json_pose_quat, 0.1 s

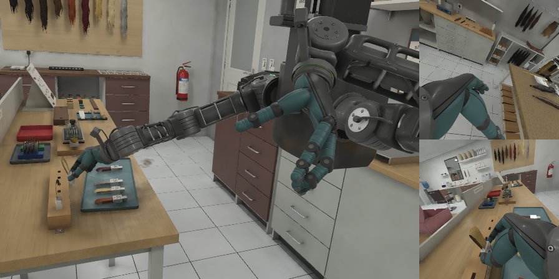R 708 -196 98, 69 -1 -72, 0 -100 1, 14, tips 16 25 124, 16 64 125, 7 45 65, -10 42 57. L 453 456 380, 81 1 -59, 25 -91 33, 96, tips 15 12 123, 21 -106 124, 4 -106 125, -13 -107 122. Base. Camera 692 826 512, -36 -89 -28, -93 36 8
{"right": {"position": [0.708, -0.196, 0.098], "rotation": [0.005, 0.928, 0.003, 0.373], "gripper": 0.014, "thumb": [0.016, 0.025, 0.124], "index": [0.016, 0.064, 0.125], "middle": [0.007, 0.045, 0.065], "ring": [-0.010, 0.042, 0.057]}, "left": {"position": [0.453, 0.456, 0.380], "rotation": [0.091, 0.870, 0.192, 0.445], "gripper": 0.096, "thumb": [0.015, 0.012, 0.123], "index": [0.021, -0.106, 0.124], "middle": [0.004, -0.106, 0.125], "ring": [-0.013, -0.107, 0.122]}, "base": [0.000, 0.000, 0.000]}

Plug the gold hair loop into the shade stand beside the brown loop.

{"right": {"position": [0.728, -0.167, 0.091], "rotation": [0.003, 0.892, 0.007, 0.451], "gripper": 0.000, "thumb": [0.017, 0.035, 0.122], "index": [0.017, 0.056, 0.123], "middle": [0.007, 0.045, 0.064]}, "left": {"rotation": [0.091, 0.870, 0.191, 0.445]}}
